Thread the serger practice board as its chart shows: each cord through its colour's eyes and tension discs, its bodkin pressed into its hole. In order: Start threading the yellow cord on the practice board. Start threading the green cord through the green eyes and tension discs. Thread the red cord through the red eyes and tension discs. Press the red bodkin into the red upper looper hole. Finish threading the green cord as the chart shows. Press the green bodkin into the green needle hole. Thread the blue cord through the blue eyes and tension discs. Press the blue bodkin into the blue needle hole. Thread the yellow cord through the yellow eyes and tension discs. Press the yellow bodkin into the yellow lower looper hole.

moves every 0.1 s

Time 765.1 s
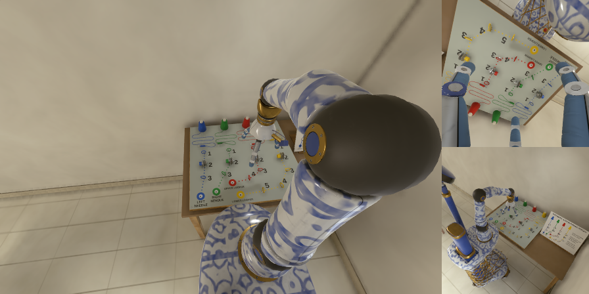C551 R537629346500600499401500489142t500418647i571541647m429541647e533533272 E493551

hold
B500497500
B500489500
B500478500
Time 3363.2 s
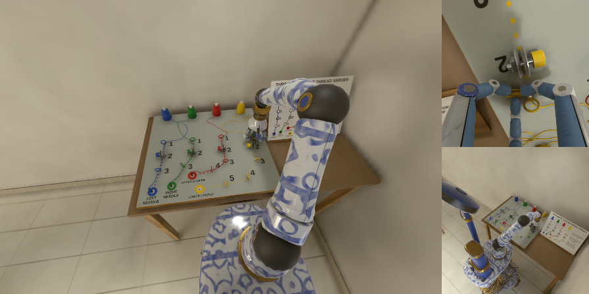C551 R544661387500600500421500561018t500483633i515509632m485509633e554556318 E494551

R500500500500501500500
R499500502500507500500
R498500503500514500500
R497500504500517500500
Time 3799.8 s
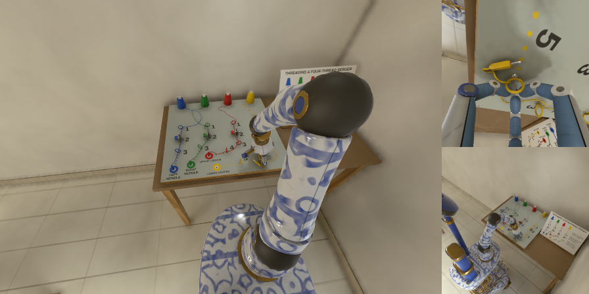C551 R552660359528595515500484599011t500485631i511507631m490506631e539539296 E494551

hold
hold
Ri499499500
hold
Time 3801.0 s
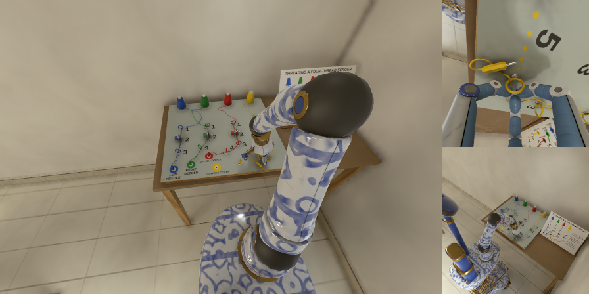C551 R552660359528595515500484599009t500486632i510507631m491505631e539539296 E494551

Ri501500501m499501501
hold
Rm500500501
hold
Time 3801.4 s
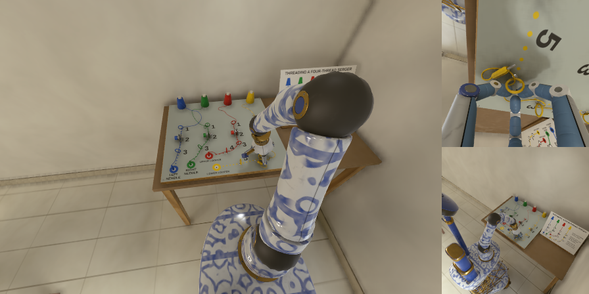C551 R552660359528595515500484599009t500486632i510507632m490506631e539539296 E494551

hold
Rm499501500
hold
Rm501500500
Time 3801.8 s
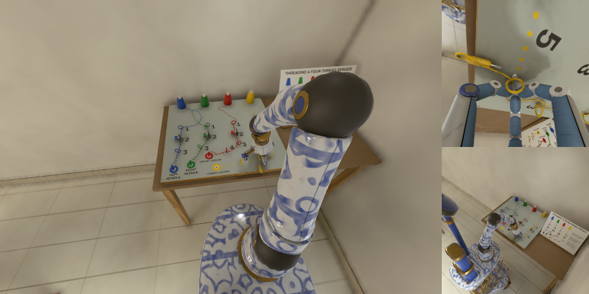C551 R552660359528595515500484599010t500486632i510507632m490506632e539539296 E494551

Rm501499500
Rt500500501
Rm498501500
hold
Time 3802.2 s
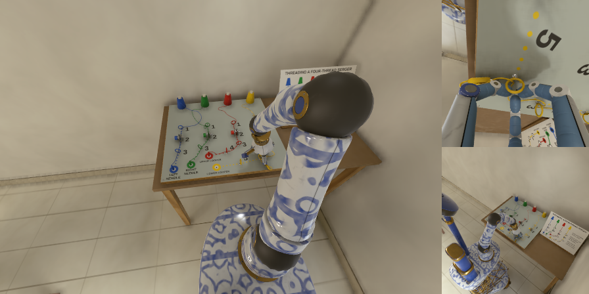C551 R552660359528595515500484599010t500485633i510507632m490506632e539539296 E494551

Rm500500501
Rm501499500
hold
hold
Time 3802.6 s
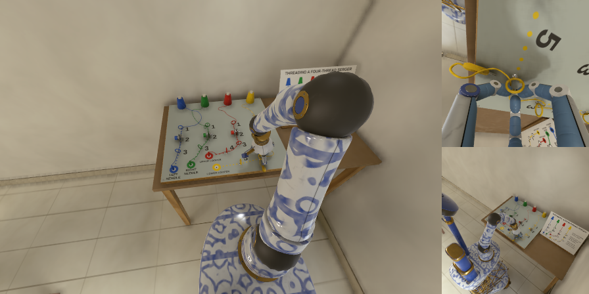C551 R552659359528595515500484599010t500485633i510507632m490506632e539539296 E494551

Rm501500500
Rm498501500
hold
hold
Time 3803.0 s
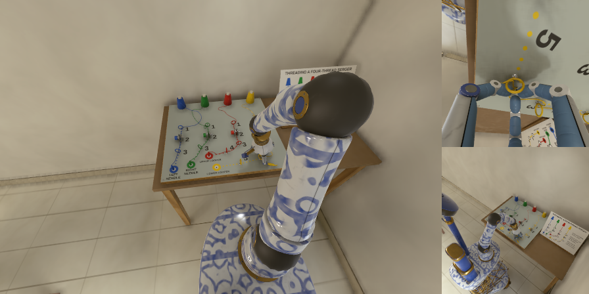C551 R552659359528595515500484599010t500485633i510507632m489506632e539539296 E494551

hold
Rm502499500
hold
hold
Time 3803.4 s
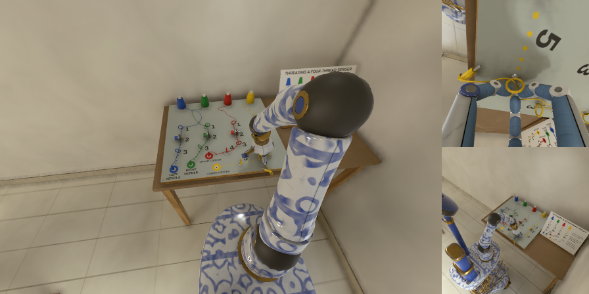C551 R552659359528595515500484599010t500485633i510507632m489506632e539539296 E494551

hold
hold
hold
Rm498501500
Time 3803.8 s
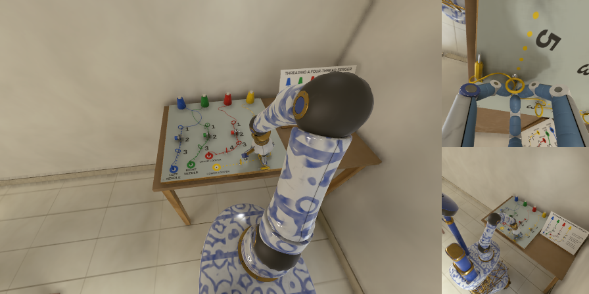C551 R552659359528595515500484599009t500485633i510507632m490505632e539539296 E494551

hold
hold
hold
hold
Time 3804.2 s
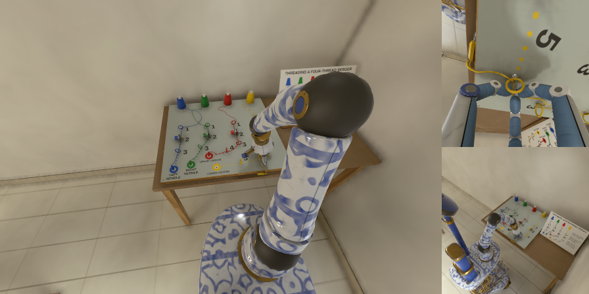C551 R552659359528595515500484599011t500485633i510507632m489506632e539539296 E494551

hold
hold
hold
hold
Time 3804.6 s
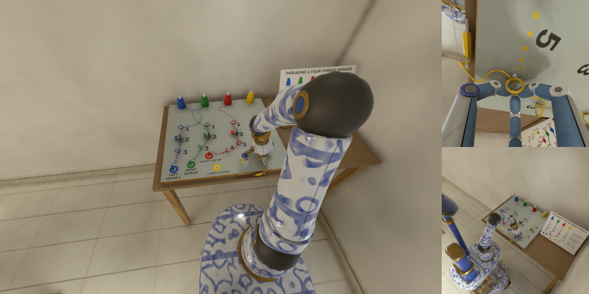C551 R552659359528595515500484599011t500485633i510507632m488506632e539539296 E494551

hold
hold
hold
hold
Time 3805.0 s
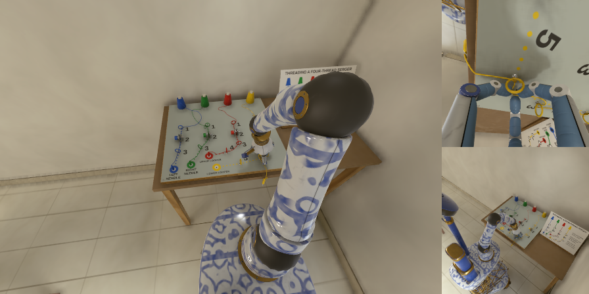C551 R552659359528595515500484599011t500485633i510507632m488506632e539539296 E494551

hold
hold
Rm502499500
hold
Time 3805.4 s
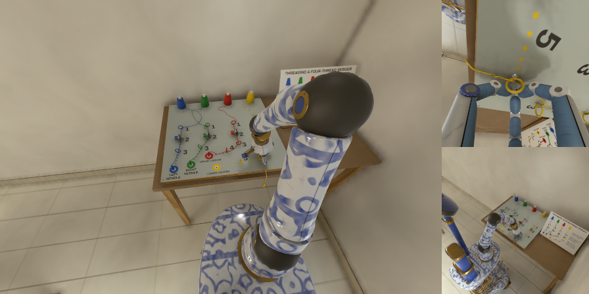C551 R552659359528595515500484599011t500485633i510507632m489506632e539539296 E494551

hold
hold
Rm498501500
hold
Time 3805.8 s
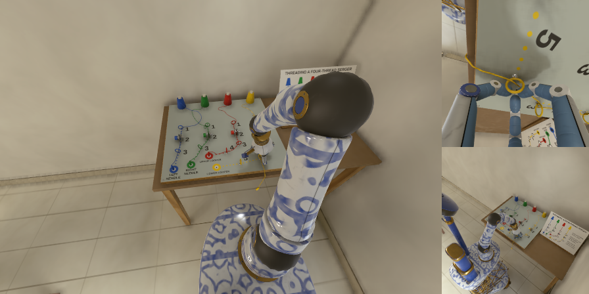C551 R552659359528595515500484599010t500485633i510507632m490505632e539539296 E494551

hold
hold
hold
hold
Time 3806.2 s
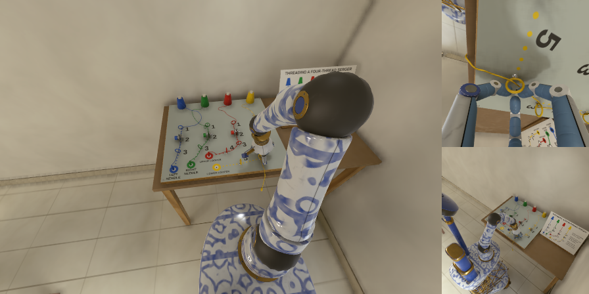C551 R552659359528595515500484599011t500485633i510507632m488506632e539539296 E494551

Ri501500501
hold
hold
hold
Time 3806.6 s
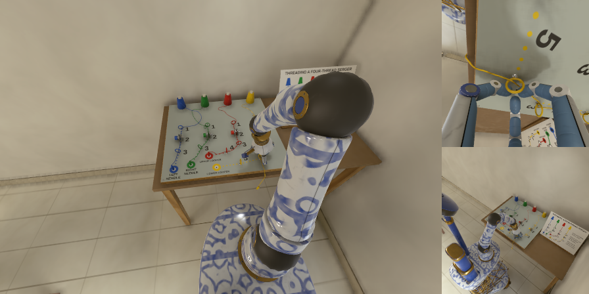C551 R552659359528595515500484599011t500485633i511507632m488507632e539539296 E494551

hold
hold
hold
hold
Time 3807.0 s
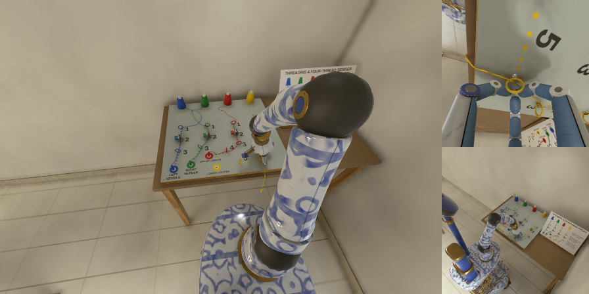C551 R552659359528595515500484599011t500485633i511507632m488507632e539539296 E494551

hold
hold
hold
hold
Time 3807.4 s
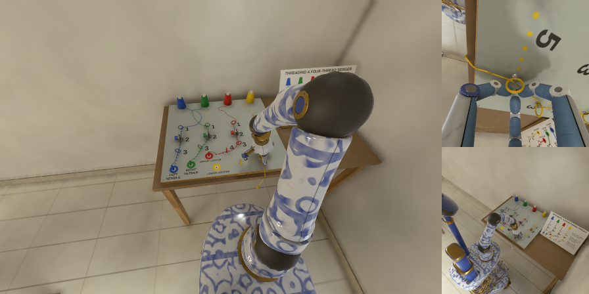C551 R552659359528595515500484599011t500485633i511507632m488507632e539539296 E494551

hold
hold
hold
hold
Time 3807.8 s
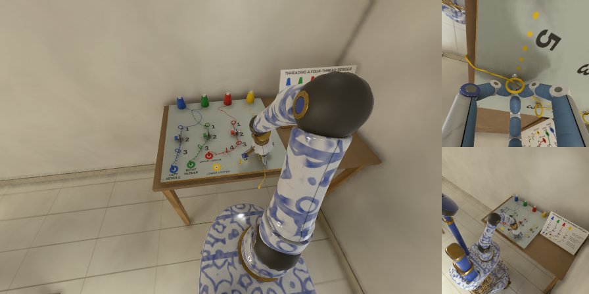C551 R552659359528595515500484599011t500485633i511507632m488507632e539539296 E494551

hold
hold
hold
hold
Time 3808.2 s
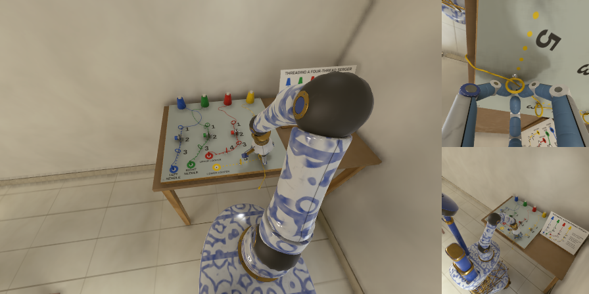C551 R552659359528595515500484599011t500485633i511507632m488507632e539539296 E494551

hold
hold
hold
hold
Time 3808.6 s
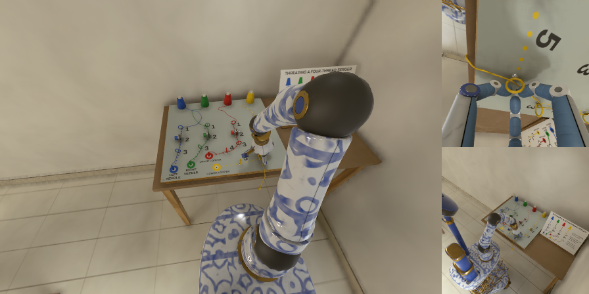C551 R552659359528595515500484599011t500485633i511507632m488507632e539539296 E494551

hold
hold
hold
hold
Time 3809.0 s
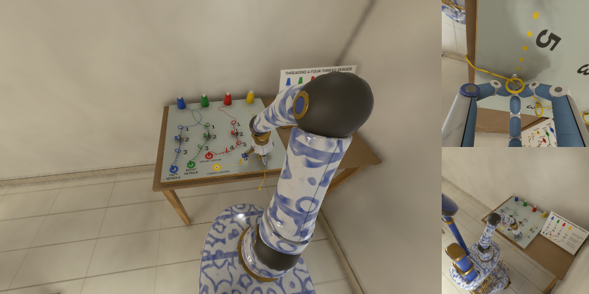C551 R552659359528595515500484599011t500485633i511507632m488507632e539539296 E494551

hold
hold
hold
R503496502
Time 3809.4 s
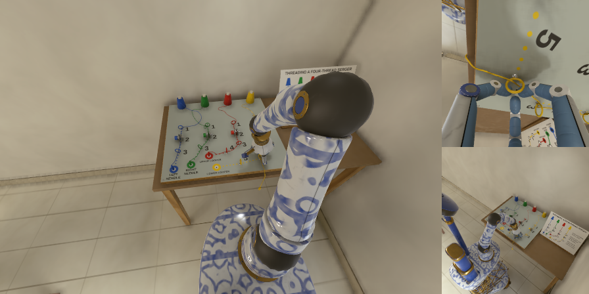C551 R552659359528595515500484599011t500485633i511507632m488507632e539539296 E494551

R505491503
R505485502500501501500i501500500
R504481499500502503500
R507482493501505507500i501500500
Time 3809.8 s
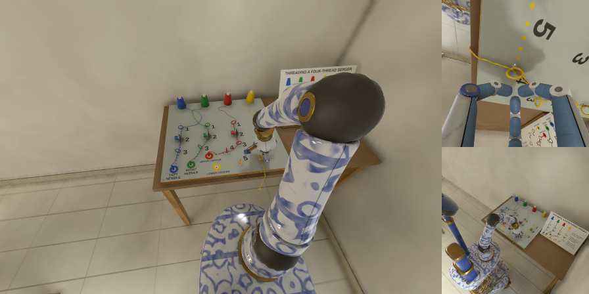C551 R554654359526595515502484599012t500486633i511507632m488507632e540538292 E494551

R511485488501508511500t500498499i503501500m498502500
R514489483501509513500t500494500i506503500m495503500
R516493480502509514500
R516496479502509514500
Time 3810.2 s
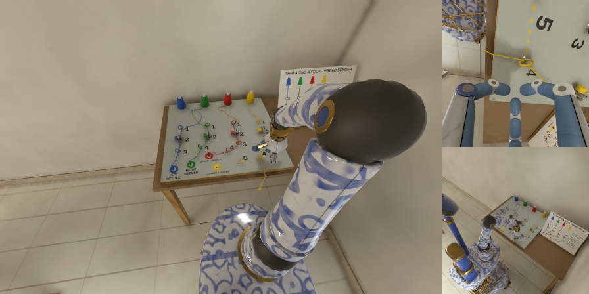C551 R559649352510598515518483597021t500481633i516509632m485509632e542535282 E494551

R515498479501509513500t500499500
R514499480501509513500
R513501479501509514500
R512503480501509514500
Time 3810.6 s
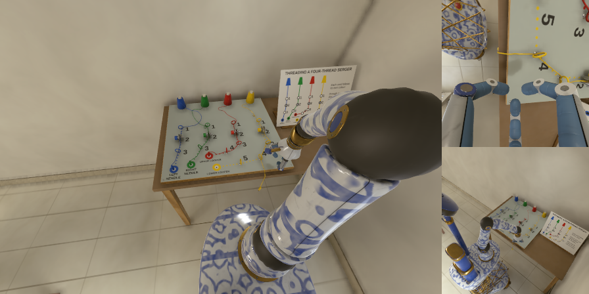C551 R564648343492598517534486593024t500480633i517510633m483510632e543534277 E494551

R511505480501509514500
R510507481502510514500
R509508482502510513500
R507511482501509513500
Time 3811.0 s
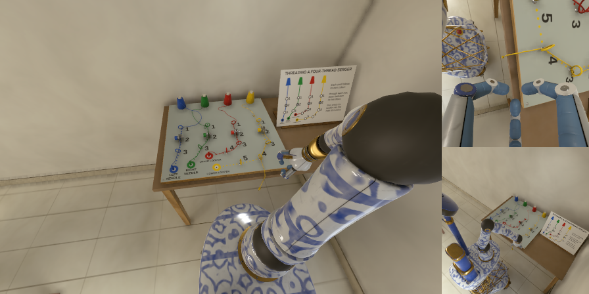C551 R568651335475594523550492586024t500480633i517510633m483510632e548534276 E494551

R506513483501509514500
R506514485502509514500
R505516485502509513500e531509501
R504518486501509513500
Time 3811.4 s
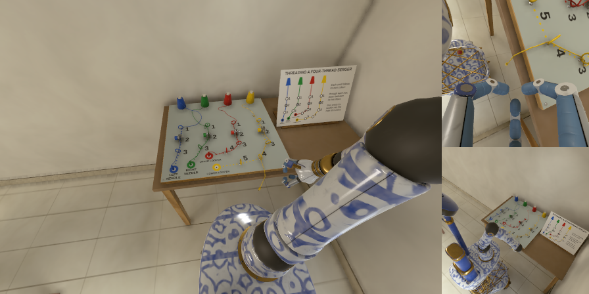C551 R569657328460587530562502579024t500480633i518510633m483510632e559537277 E494551

R503519488501509514500
R502520489502509514500
R501520490502510514500
R500521491501510513500
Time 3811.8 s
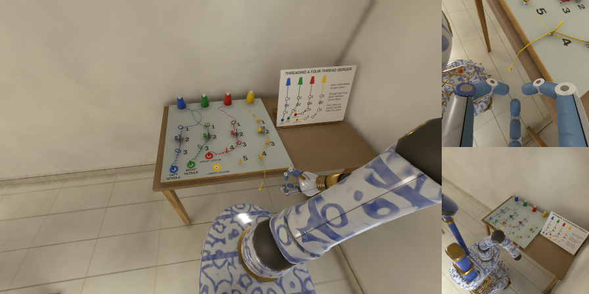C551 R570665324447576539571514569024t500480633i517510633m483510632e575545278 E494551

R499522493501509513500
R497525494502509513500
R495529496502509512500
R492532499501508512500
